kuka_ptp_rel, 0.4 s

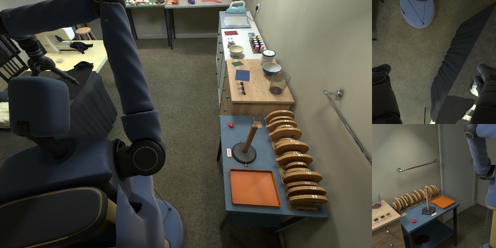R joints 134 0 -104 92 -69 47 94, 619 245 494, -7 7 -99, -5 100 8, 152, tips 0 -109 166, 15 108 167, -15 108 167. Torso joints 618. Base. Camera -281 -339 1060, 63 -9 -77, -20 -98 -5

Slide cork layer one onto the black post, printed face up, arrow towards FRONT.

PTP_REL {A1 -7.01, A2 12.63, A3 11.97, A4 6.46, A5 9.67, A6 8.81, A7 -3.05}
SET_thumb({thumb_x 0.0, thumb_y 16.2, thumb_z 8.8})
SET_index({index_x 0.0, index_y -14.0, index_z 9.1})
SET_middle({middle_x 0.0, middle_y -14.0, middle_z 9.1})
